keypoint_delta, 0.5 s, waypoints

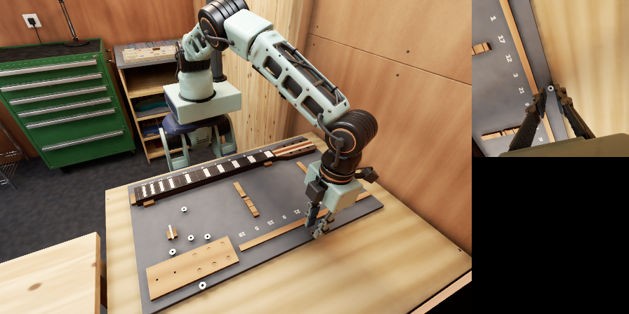R 197 504 336, 0 100 1, 41 1 -91, 22. Base. Camera 561, 0 64 77, 100 1 0

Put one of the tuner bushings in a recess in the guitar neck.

R501516500500501499500500499 B500500500
